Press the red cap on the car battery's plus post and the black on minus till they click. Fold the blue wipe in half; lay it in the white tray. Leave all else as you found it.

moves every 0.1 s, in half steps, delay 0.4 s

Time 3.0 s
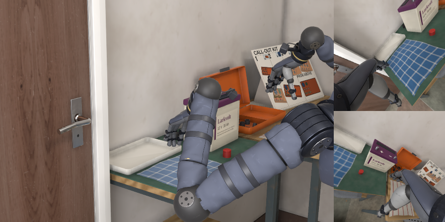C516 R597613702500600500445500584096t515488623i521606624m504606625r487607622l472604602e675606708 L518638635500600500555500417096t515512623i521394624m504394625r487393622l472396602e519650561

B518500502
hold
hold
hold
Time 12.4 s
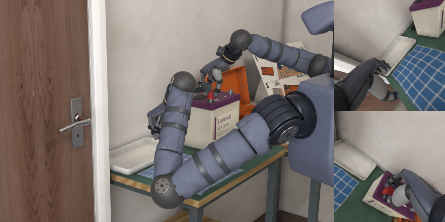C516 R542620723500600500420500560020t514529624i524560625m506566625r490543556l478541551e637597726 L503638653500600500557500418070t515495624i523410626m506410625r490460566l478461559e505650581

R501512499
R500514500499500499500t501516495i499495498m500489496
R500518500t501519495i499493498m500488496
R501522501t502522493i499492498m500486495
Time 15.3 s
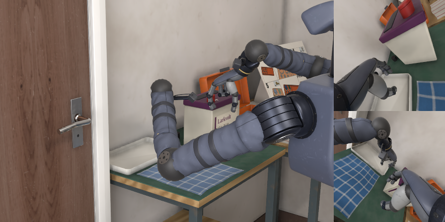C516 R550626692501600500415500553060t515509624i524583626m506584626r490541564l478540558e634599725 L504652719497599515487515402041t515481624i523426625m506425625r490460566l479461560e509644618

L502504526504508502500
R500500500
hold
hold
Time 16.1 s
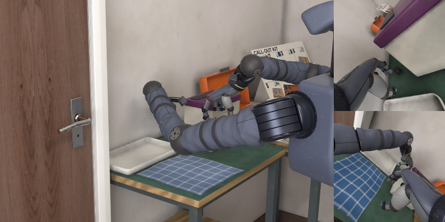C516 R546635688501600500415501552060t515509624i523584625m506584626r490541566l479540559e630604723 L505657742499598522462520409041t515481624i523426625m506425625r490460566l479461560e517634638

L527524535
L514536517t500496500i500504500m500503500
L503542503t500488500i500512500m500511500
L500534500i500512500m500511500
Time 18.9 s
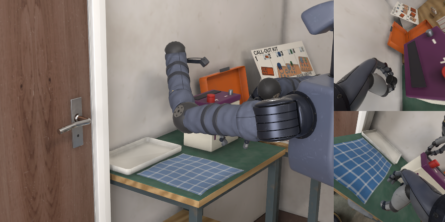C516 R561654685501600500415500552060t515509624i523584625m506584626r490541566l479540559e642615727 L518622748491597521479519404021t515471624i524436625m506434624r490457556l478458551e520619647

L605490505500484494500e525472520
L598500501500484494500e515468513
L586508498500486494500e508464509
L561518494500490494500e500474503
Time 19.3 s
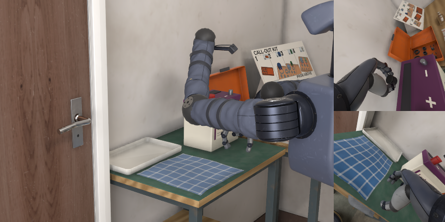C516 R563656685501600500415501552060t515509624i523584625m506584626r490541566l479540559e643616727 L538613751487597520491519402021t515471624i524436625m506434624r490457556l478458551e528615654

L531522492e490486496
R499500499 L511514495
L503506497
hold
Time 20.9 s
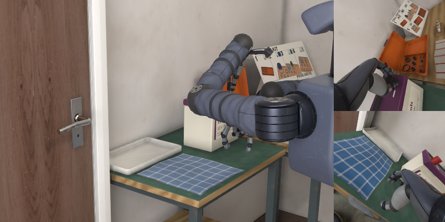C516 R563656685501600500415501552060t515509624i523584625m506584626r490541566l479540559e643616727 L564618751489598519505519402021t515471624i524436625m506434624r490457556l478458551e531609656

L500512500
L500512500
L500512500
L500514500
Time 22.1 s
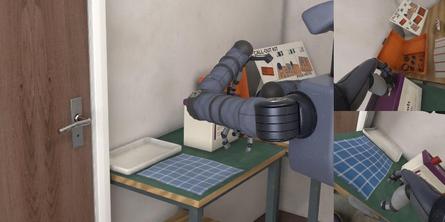C516 R563656684501600500415501552060t515509624i523584625m506584626r490541566l479540559e643616727 L564623751489597520505521402020t514469623i524436625m505433625r490457556l478458551e530612655

hold
L500502500t502484495i498508498m500508497
Lt500497500i500501500m500501500
Lt500501500i500499500m500499500
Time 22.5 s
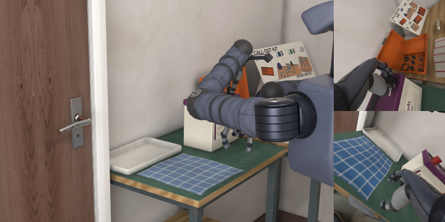C516 R563656684501600500415501552060t515509624i523584625m506584626r490541566l479540559e643616727 L564622751489597519505520402021t514470623i524436625m506433625r490457556l478458551e530612655

Lt500502500i500498500m500498500
L500504500t500503500i500497500m500497500
Lt501505500i500495500m500496500r500501501l500501501
Lt501505500r500503503
Lm501500500r500502506l501502505
L500492500t500505501i499495500m501498500r500501504l501501504
L500474500r500500503
L499458490499498499500t500507500i500494500m500494500r500499504l500500502
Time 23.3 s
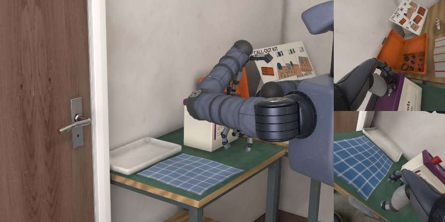C516 R563656685501600500415501552060t515509624i523584625m506584626r490541566l479540559e643616727 L564623751489597519505520402029t514474624i524432626m506429625r490458556l478459551e530612655

L494450467499492499500t500511500i500490500m500489500r500500504
L487456440497488497500m500491500r500499503l500500502
L481474416496482496500r500500502l500500502
L476490399494478494500e449500463
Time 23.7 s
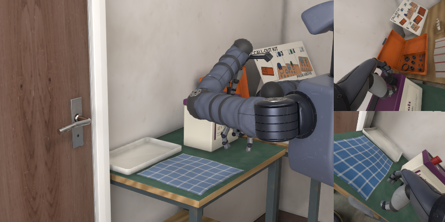C516 R563656685501600500415501552060t515509624i523584625m506584626r490541566l479540559e643616727 L564621751489597519505520402039t515480625i524426626m506426625r490460561l478460555e530611656

L474498395494478494500e436480450
L474500392494478494500l501500501e432466443
L476502390492476494500e443472449
L474504392492476494500e449476446
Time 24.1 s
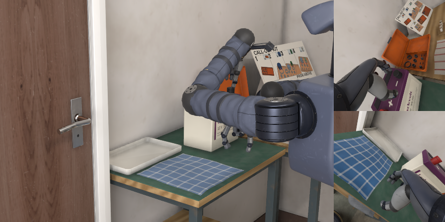C516 R563656685501600500415501552060t515509624i523584625m506584626r490541566l479540559e643616727 L562612739489598517514518403059t514490625i524417626m506416625r490459565l478460558e525608653

L473502396493478496500e446454435
L467508396493478496500e447442424
L456522401493480496500e448448411
L446536411494482494500e449460397
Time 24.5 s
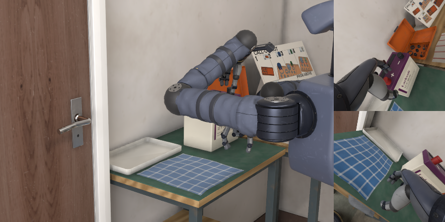C516 R563656684501600500415501552060t515509624i523584625m506584626r490541566l479540559e643617727 L557612716491599512531514406060t515491624i524416626m506416625r490460566l479461559e512604641

L438548424494486494500e453490396
L434552431494488494500e463520403
L431556433496488496500e468534400
R496500501 L431556433496488498500
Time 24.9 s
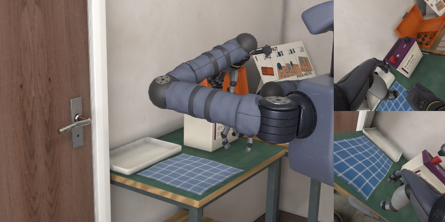C516 R563656684501600500415501552060t515509624i523584625m506584626r490541566l479540559e643616727 L550614694493599508546510412060t515491624i524416625m506416625r490460566l479460559e501594625

R487502501 L432556435496488498500
R476504504 L432554435497488497500
R463506508 L432554435497488497500
R450508509 L432556435497488497500
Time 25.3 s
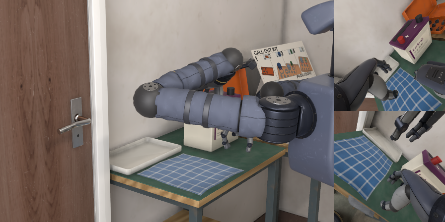C516 R563656685501600500415501552060t515509624i523584625m506584626r490541566l479540559e643616727 L536625678496600505555506417060t515491624i524416625m506416625r490460566l479460559e492596603

R440512510501500501500 L434558436497488497500
R439514511 L439560442497490497500
R446518510500500503500 L452562455497492497500
R456522509 L468564472499494499500
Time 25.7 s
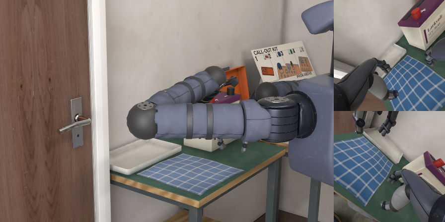C516 R558657686501600500415501552060t515509624i523584625m506584626r490541566l479540559e640617726 L521637664497600502562503422060t515491624i524416625m506416625r490460566l479460559e490603579

R464526509 L485566487
R470526506 L496562496
R479522504 L500552500
R487514501 L503536503
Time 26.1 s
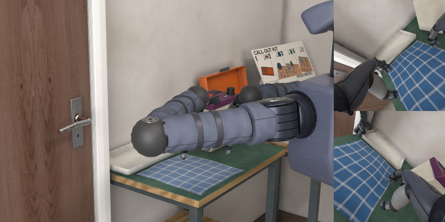C516 R545660687500600500414500552060t515509624i523584625m506584626r490541566l479540559e632618723 L509650651500600500568500427060t515491624i524416625m506416625r490460566l479460559e495605558

R496506501 L503518503
hold
hold
R500500500
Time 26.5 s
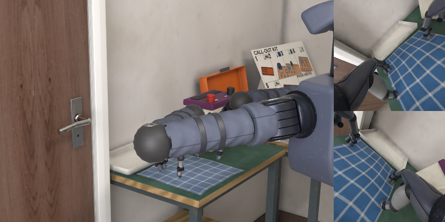C516 R538665689500600500415500552060t515509624i523584625m506584626r490541566l479540559e628621720 L506664650500600500569500428060t515491624i524416625m506416625r490460566l479460559e496608555

R500504500 L500502500500498500500
R499514499 L499510501
R501522499 L499516501
R501526499 L500514500
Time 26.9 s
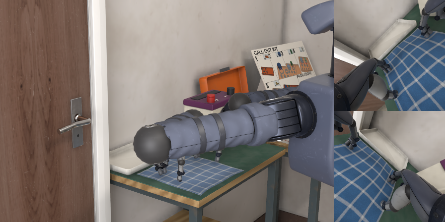C516 R538666689500600500415500552060t515509624i523584625m506584626r490541566l479540559e628621720 L507666650500600500569500428060t515491624i524416625m506416625r490460566l479460559e495609556

R500524500 L500514500
R503524500 L500514500
R503520500 L499514501
R501516501t500501501 L499514501t501499500
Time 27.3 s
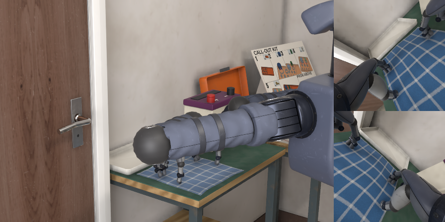C516 R537669689499600500414499552060t515509624i523584625m506584625r490541566l479540559e628623719 L507668650500600500570500428060t515491624i524416625m506416625r490460566l479460559e495609557

hold
R500514500 L500512500i500499500
Rt500505500i500494500m500495500 L500510500t501494500i500505500m500505500
hold
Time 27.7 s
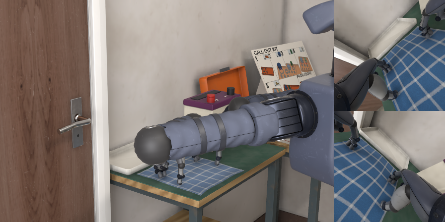C516 R538669689499600500415499552060t515509624i523584625m506585625r490541566l479540559e628624719 L507669650500600500570501428061t514492624i523417625m506416625r490460566l479460559e495610557

Ri500495500
Ri500496500m501500500 Lt501499500i500505500m500505500
R501512501i500496500
Ri500496500 Li500505500m500505500
R501514501t500501500i500496500 Li500505500
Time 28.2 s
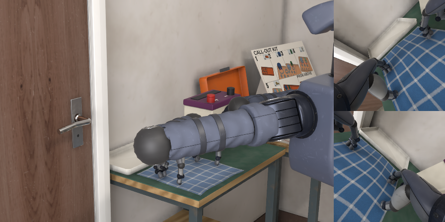C516 R537669689499600500415499552057t515509624i523579625m506584625r490541566l479540559e628624719 L507669651499600501570501428059t514491624i523418625m506418625r490460566l479460559e495610557

Ri500496500 Lm500505500
Rt500501500i500496500 Li500505500
R500512500 Li500505500m500505500
Ri500495500 Lt501498500i500505500m500501500
Li500505500
Ri500495500m500501500 Li500506499
R503514500t500507500i500497499m500498500 Lt501493500i500504499m500503499
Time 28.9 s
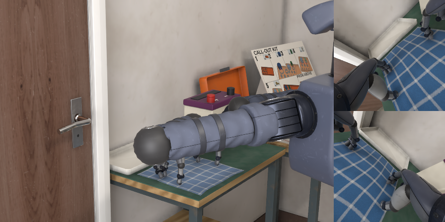C516 R537669689499600500415499552055t515509624i524574625m507584625r490541566l479540559e628624719 L506669651499600501570501428057t514493624i524421626m506421625r490460566l479460559e495610557

Rt501514500i500494499m499495500r500500498l500500498 Lt501486500i500507499m500506499r500500497l500500498
Rt501520498i499491498m499491499r500500497 Lt502480499i499508499m500510498
R500512500501500499500t501520498i499491499l500500497 Lt502480498i499509499m500508499r500500497l501500497
Rt502520498i499494499m500492499r500500497 Lt502481498i499509499m500507499r500500497
Rt502520497i500495499m500494499r500500497l501501498 Lt502483497i500508499m500506499r500500497l501500498
R496512507t502519497i500495499m500495499l501501498 Lt501487498i500509499m500507499r500500497l500500498
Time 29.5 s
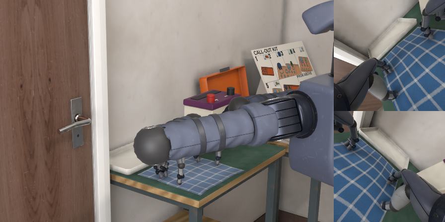C516 R538669689499600500415499552053t515510624i524572625m507583625r490541565l479540559e628624719 L507669650499600501570501428053t514491624i524423625m506423625r490460566l479460559e495610557

Rt502519497i500496500m500496500r500500497l500501498 Lt501491498i499509499m500506499r500500497l500500498
R497512506t502517497i500496500m500496500l500500498 L500512497t500494499i499509499m500506500l500500498
Rt502516497i500497500m500496500r500501497l500500498 Lt500495499i499510498m500505500r500499497l500499498
Rt502517497i500496499m500496499l500501498 Li499510498m500504500l500499498
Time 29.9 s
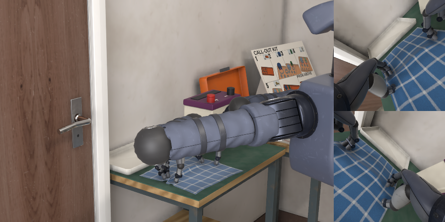C516 R538669688500600500414500552036t514517624i523562624m506573624r490541562l479540556e628624719 L507669650500600501570501428025t516472623i523432624m506433623r490460562l479460556e495610557

Rr500501498 Lt500496500i499511498m500504500
Rt502516497i500497500m500497500r500501498l500501499 L502514496t500497500i499511498m500504500r499499499l500499499
Ri500497500 L502516496t500496499i499512497m500504499
Rt501514497i500497500m500497500r499501499 Lt500496499i499513497m499504499r500499499l500499499
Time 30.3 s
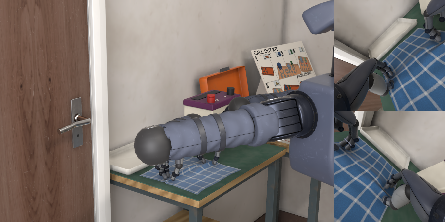C516 R538669688500600500414500552023t515524623i523557623m506568623r490541559l479541553e628624719 L506669651499600501570502428010t516462621i523435625m506441623r490460558l479460553e495610557

R496510504t501513497i499497500m500497500 Lr500498499
Rt501514497i499497500m500497500 Lt500496499i498512497m500503499
Rt501512497i500497500m500497500r500501500 L506516494i498512497m500504499
Rt502512497i500496499m500497499 Lt500496499i498512497
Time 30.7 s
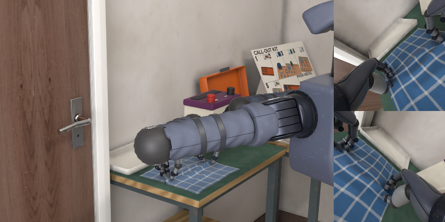C516 R538669688500600500414500552014t515530623i523553623m506564623r490542556l478542551e628624719 L506669651499600502570502428002t516458621i524438625m506445622r490458557l478459551e495610557

Ri500496499m500497499 Lt500495499i498513497m500505499
Rt501512497i499496499m500497500 Lt500494498i498513496
Ri499495499 Li498513496m500506498
R498508504t501513496m500498500 L506514494t500493498i498513496
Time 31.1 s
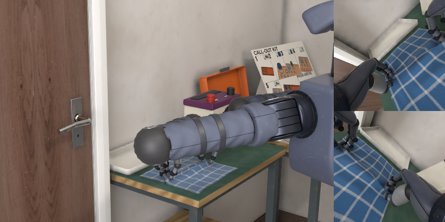C516 R538669688500600500414500552005t515536622i522550623m506560623r490543556l478542551e628624719 L506669651498600502570503429000t516457621i524440626m506446623r490457556l478458551e495610557

R498500504i499494498m500497499 L506506494
R497488503t501514496i499494498 L504496496m499506497
R497472503 L501480499t500491497i497511496m499507497
R497454503i498492497m500498500 L499458501
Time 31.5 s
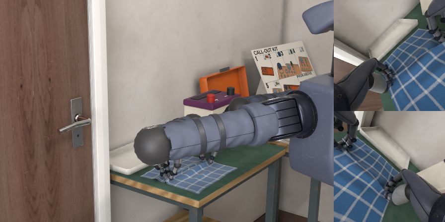C516 R538669688500600500414499552002t515536623i522549624m506557623r490543556l478542551e628624719 L506669651498600502570503429000t517457621i524442626m506447624r490457556l478458551e495610557

R497434503t502511496i497490497 L497436503
R494420503 L494424503m500507497
R491412505t503512496m500498500e486446502 L491416505i498510496
R487414510501500501500i497490496m500497500 L487416510501500501500
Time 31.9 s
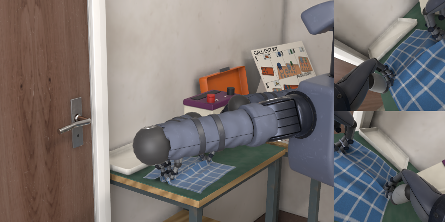C516 R537666689500600500415500552000t514541622i524550625m506554622r490543556l478542551e627622719 L506667651500600500570500428000t517458622i524446626m506448624r490457556l478458551e495610557

R478418518503500503500m500497499 L480420516503500506500
R467428526504500507500t503513496 L468430525505500509500
R452442537508500512500i498489496 L454446536508500512500
R441462542511498514500t503513495m500497499 L442464541510498513500
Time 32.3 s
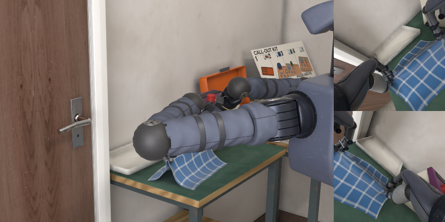C516 R536650690500600501415499552000t514540623i523549625m506554623r490543556l478542551e625614720 L505651651500600500570500428000t516458622i523446626m506448624r490457556l478458551e495606557

R435480548514498517500 L437480547512498516500
R432492551515498519500t503514494m500496498e482494490 L435492548514500517500e495502513
R431500552515500519500t503514495 L435500548515500519500e497502514
R431502552515500519500 L434502549515498519500
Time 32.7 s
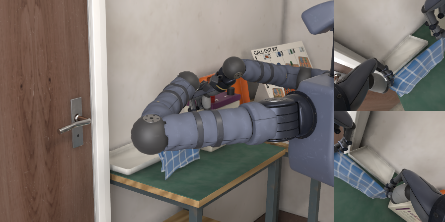C516 R529635695495600504415493552000t514541623i524549625m506553623r490543556l478542551e622606719 L498636657494600504569507428000t517459622i524446626m507448624r490457556l478458551e494604561

R432506551515498519500 L434504549515498519500
R432506554515498519500 L434506549515498519500
R432506554515500519500e474494478 L432504548515498519500
R432506551515500519500e472490474 L434504549515500519500
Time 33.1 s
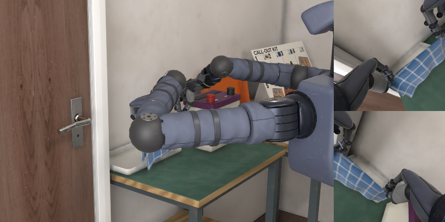C516 R514631706482597514416478549000t514540623i525547625m506553623r490543556l478542551e618604716 L484633667482597513568522430000t517459622i524446626m507448624r490457556l478458551e492605565

R434502549514498520500e465502469 L437504547515500519500
R441504545511498517500 L445506541512498516500
R455504534510500513500 L458506532511498512500
R473502521508500509500 L473502521507500507500t500489496
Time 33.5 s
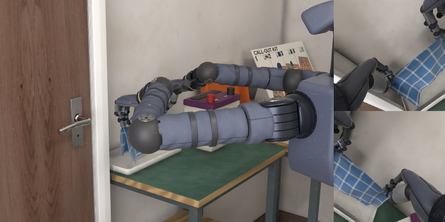C516 R498632718470593524419463546000t514540623i525547625m506553623r490543556l478542551e612605712 L469634678469593522565538434000t517459622i524446626m507448624r490457556l478458551e491608570

R488502508 L490500507
Li498510496
L501500499501500501500
L500500500
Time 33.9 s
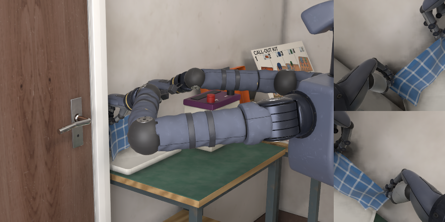C516 R485632727460586531424450542000t514540623i525547625m506553623r490543556l478542551e604606704 L456634687459586530561550439000t517459622i524446626m507448624r490457556l478458551e491610576

hold
hold
hold
hold
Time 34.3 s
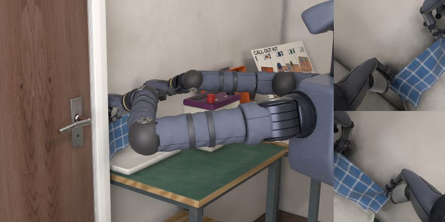C516 R484632728458585532425448540000t514540623i525547625m506553623r490543556l478542551e603606703 L455634688458585531560552439000t517459622i524447626m507448624r490457556l478458551e491611577

hold
hold
hold
hold
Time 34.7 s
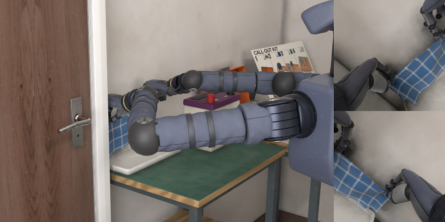C516 R484633728458585532425448540000t514540623i525547625m506553623r490543556l478542551e603607703 L455634688458585532560552439000t517459622i524447626m507448624r490457556l478458551e491611577

hold
hold
hold
hold
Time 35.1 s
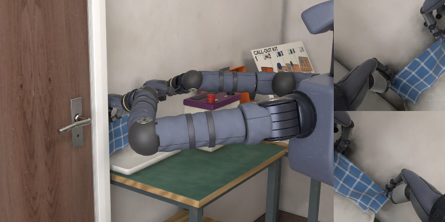C516 R484633728458585532425448540000t514540623i525547625m506553623r490543556l478542551e603607703 L455634688458585532560552439000t517459622i524447626m507448624r490457556l478458551e491611577

hold
hold
hold
hold
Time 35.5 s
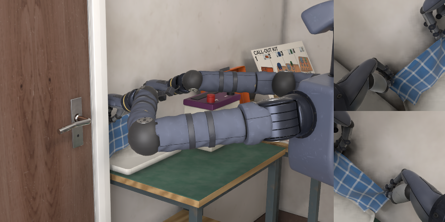C516 R484633728458585532425448540000t514540623i525547625m506553623r490543556l478542551e603607703 L455634688458585532560552439000t517459622i524447626m507448624r490457556l478458551e491611577

hold
hold
hold
hold
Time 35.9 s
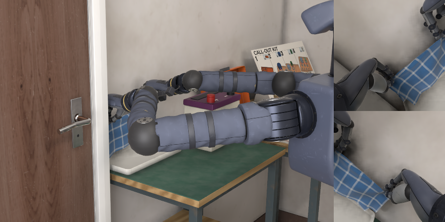C516 R484633728458585532425448540000t514540623i525547625m506553623r490543556l478542551e603607703 L455634688458585532560552439000t517459622i524447626m507448624r490457556l478458551e491611577

hold
hold
hold
hold
